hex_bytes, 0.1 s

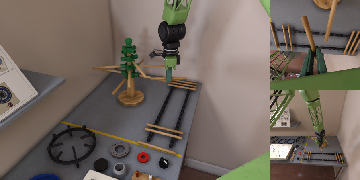R 148 506 859, 0 100 0, 4 0 100, 10. Base. Camera 688, -1 54 84, 100 3 0

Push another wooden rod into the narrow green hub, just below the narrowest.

7F293674B80480475EFFF800800800
